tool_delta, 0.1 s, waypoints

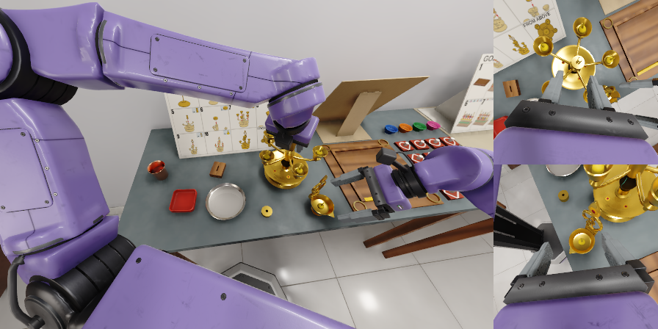R 246 394 195, -64 77 10, 15 0 99, 94. L 115 306 314, 24 88 41, 87 0 -50, 46. Base. Head 18 52. Camera 496, 0 79 62, 100 0 0

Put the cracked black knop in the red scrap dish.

R500500500500500500500 L500500523501499498500 B500500500 E501499
